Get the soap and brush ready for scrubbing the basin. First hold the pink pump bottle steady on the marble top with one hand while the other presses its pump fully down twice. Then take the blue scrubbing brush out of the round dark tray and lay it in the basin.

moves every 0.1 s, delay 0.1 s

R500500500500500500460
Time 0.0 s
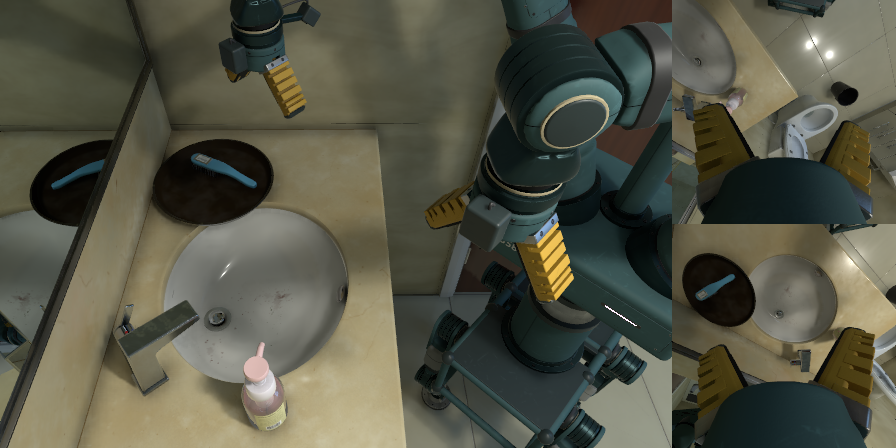C550 R475617412500600500571500430087e552551441 L540602327500600500571500430087e624552336

R501503495499500501460 L496507500499501502500
R502508486496500503460 L491517501497503506500
R502513477494499506500 L485528501494505510500
R503516472492499507460 L481534501493506513500
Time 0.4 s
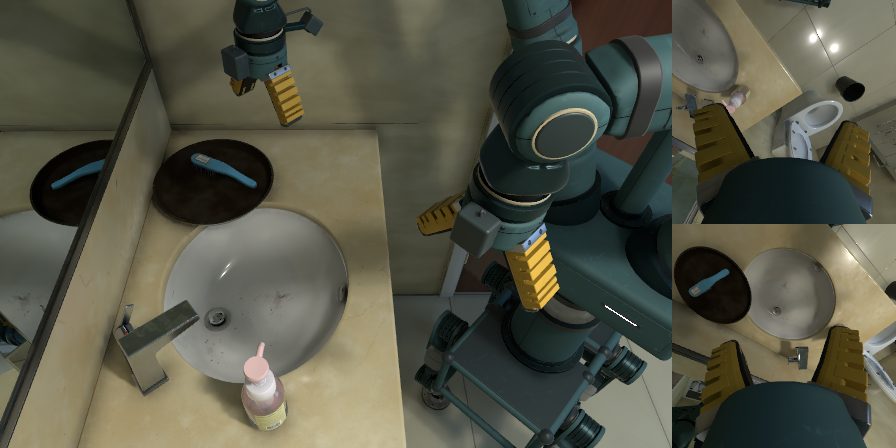C550 R475620408497600496571500430065e553551441 L537607327494600497569502428087e624552336

R504517469491499508460 L479538501493506514500
R504519467490499509460 L479539502492507515500
R504520465490499509460 L479540502492507515500
R504519466490499509477 L479539502492507515500
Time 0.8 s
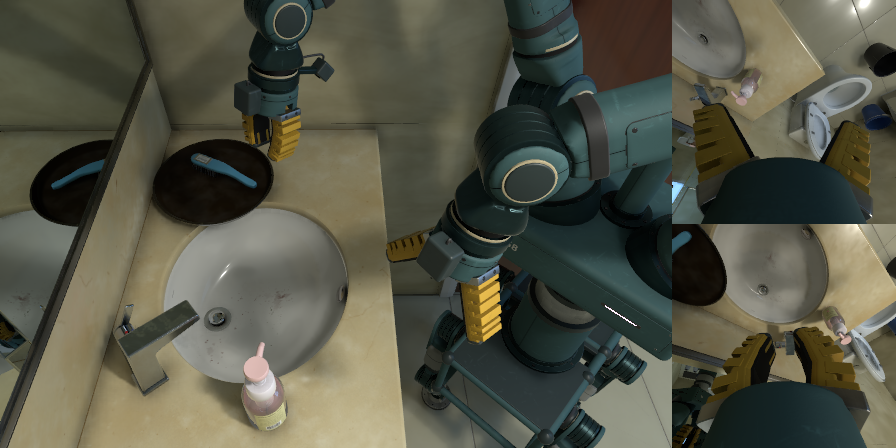C550 R477628394485597483573499431010e554551440 L528624328473595487561507421087e622552337

R505519465490499509500 L478540501492507515500
R505519466490499508500 L478540502492507515500
R504518468490499508500 L479539502492506514500
R503517470491499508500 L480536502493506513500
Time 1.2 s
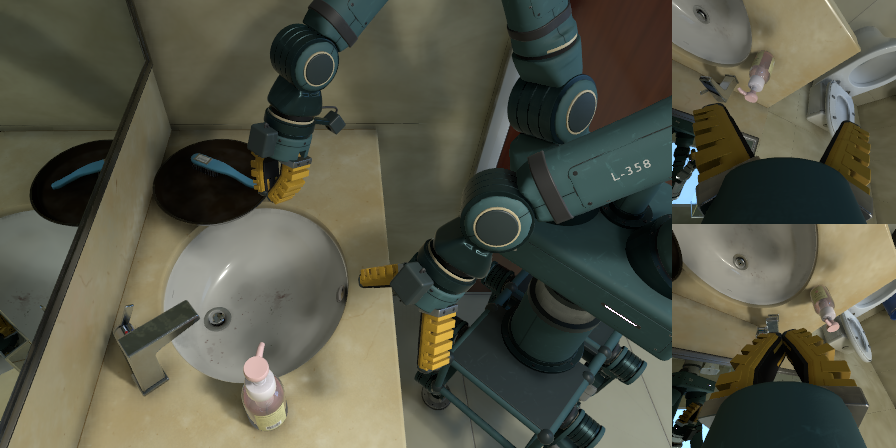C550 R479636379473591469574499432000e552551438 L518642328451585480550509414087e615555340

R504517471492499508500 L481535502494506513500
R503514475493499507500 L485530502495505511500
R503512478493499506500 L487525502495505509500
R503513479493499505500 L486523502494504510500e465534562
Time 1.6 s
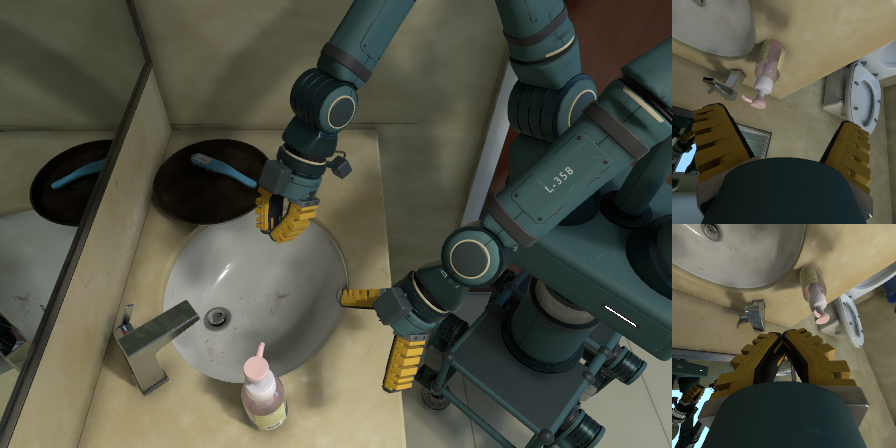C550 R480643367463583458575499434000e549552434 L511656329436574479541510409087e600561360

R503516473493499507500 L482530501493505512500e463545553
R504519467491499508500 L479536500492506514500e461557546
R504519465490499508500 L478539500491507515500e463566539
R504518468491499508500 L478539501491507515500e467569530
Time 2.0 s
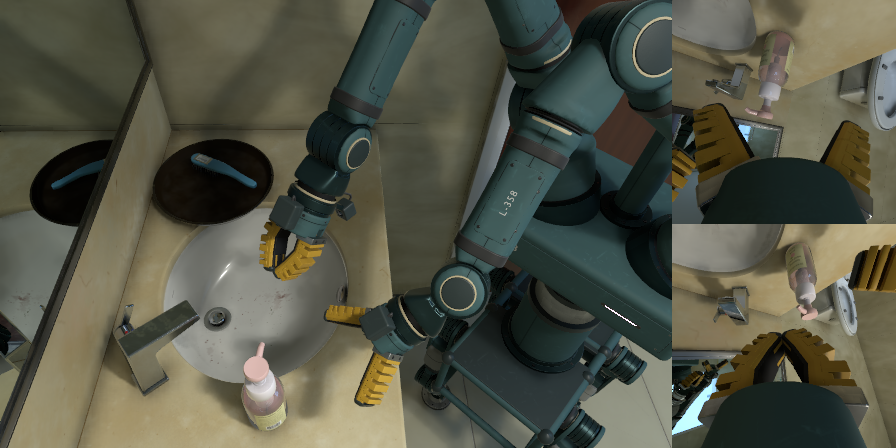C550 R481651354456573447576499435000e544555425 L503670330422559478532507406087e584579383

R503516472492499508500 L480537502492506514500
R503514475493499507500 L483535501493505513500
R503512478494499505500 L486530501495504511500
R502509484495500504500 L490522501496503508500
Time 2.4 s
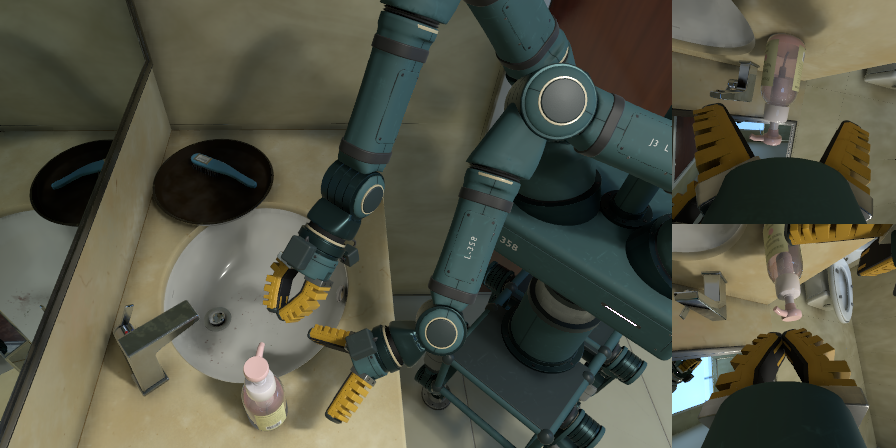C550 R483657342450561439577500436000e539559413 L495685330410540480522501403087e573606392

R502505491497500503500 L495512501498502504500
hold
L500500500
L500501500500500500500
R499500499 L497502499
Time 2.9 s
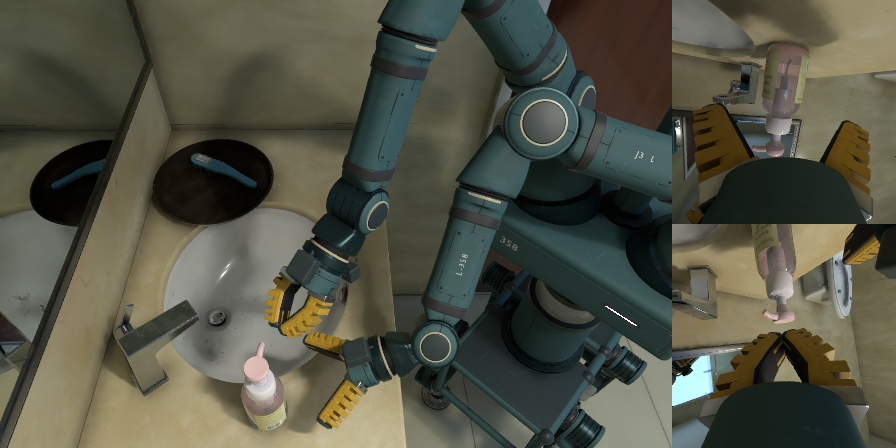C550 R483659339448557437577500436000e537562408 L493689331408534481520500402087e570615392

R494501493 L488504497e497509496
R489503487 L478507496
R486504482 L471511495
R486503481 L468512494
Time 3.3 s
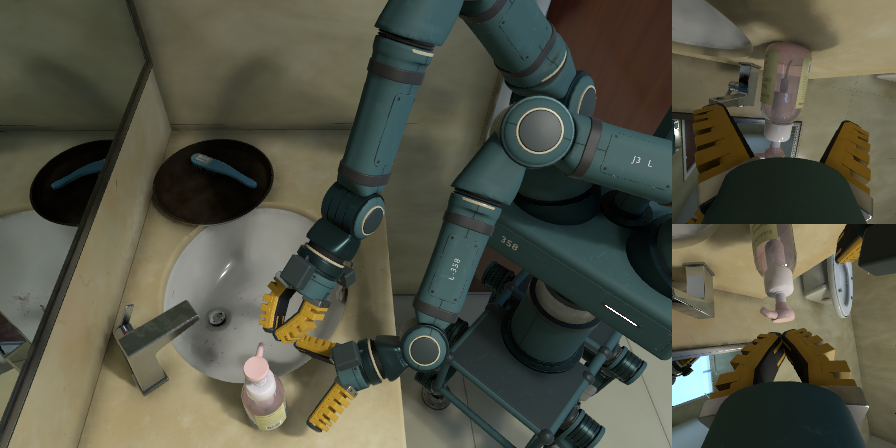C550 R481660336448557437577500436000e536563406 L487691330408534481520500402087e569619390

R487502482 L471510494
R488502486 L476508496
R490502489 L482506497
R492501491 L487505498e499511495
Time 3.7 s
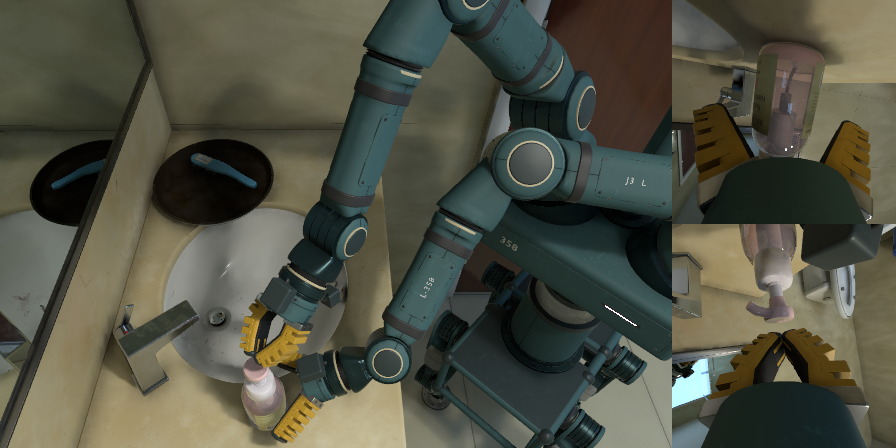C550 R475661329448558437577500436000e534567401 L475696327408534481520500402087e566626382

R496501495 L494502499
hold
L500499500500500500470
hold
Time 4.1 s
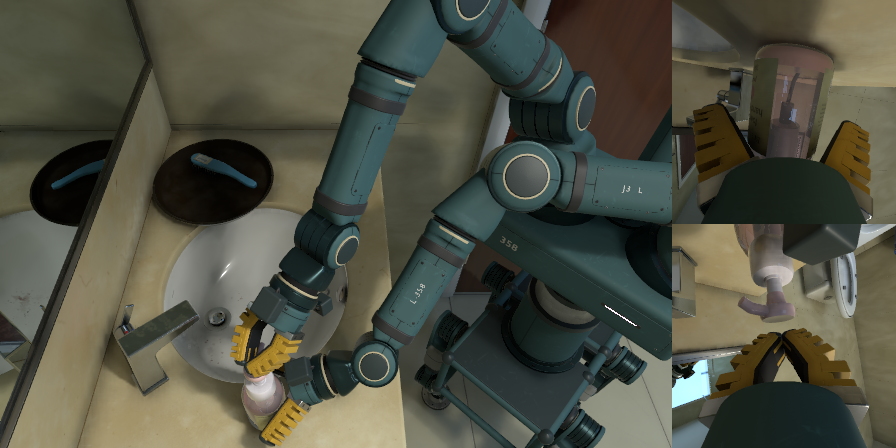C550 R473661326448558437577500436000e533569399 L471697327408534481520500402087e566629381

R500500499
hold
hold
hold
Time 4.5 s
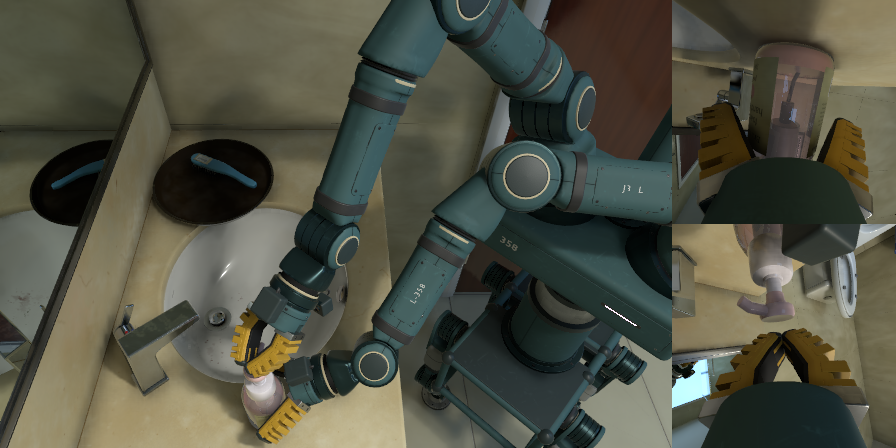C550 R473661326448557437577500436000e533569399 L471697327408534481520500402072e566629381

hold
hold
R500510501
R500519501
